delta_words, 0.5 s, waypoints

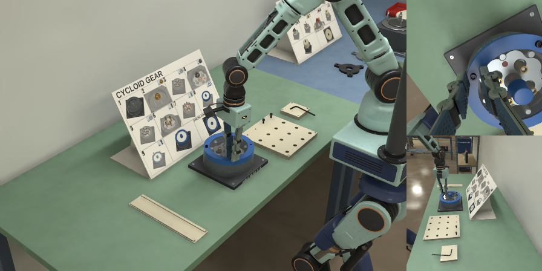R 87 981 1399, 0 100 0, -61 0 79, 19. Base. Camera 1064, 0 55 84, 100 0 0

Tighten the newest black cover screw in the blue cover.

R down 1 near 1 ccw 64
